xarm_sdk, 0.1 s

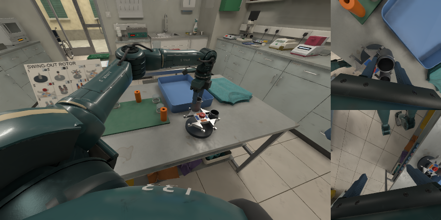R 371 -190 332, 0 0 -100, 0 100 0, 110. L 591 185 151, 0 -1 -100, 99 -11 0, 49. Base. Head 35 41. Camera 99 49 491, 62 43 -66, 57 -82 0
right.set_servo_cartesian([370.5, -190.1, 332.2, -180.0, 0.0, -180.0])
right.set_gripper_position(850)
left.set_servo_cartesian([590.7, 185.2, 150.7, 179.9, 0.6, 83.6])
left.set_gripper_position(376)
base.move(0.0, 0.0, 0.0)
head.move(35.0, 40.9)

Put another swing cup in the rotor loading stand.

right.set_servo_cartesian([370.4, -190.2, 332.2, -180.0, 0.0, -180.0])
left.set_servo_cartesian([590.6, 185.0, 125.6, 179.8, 0.5, 83.5])
left.set_gripper_position(300)
head.move(34.9, 40.9)
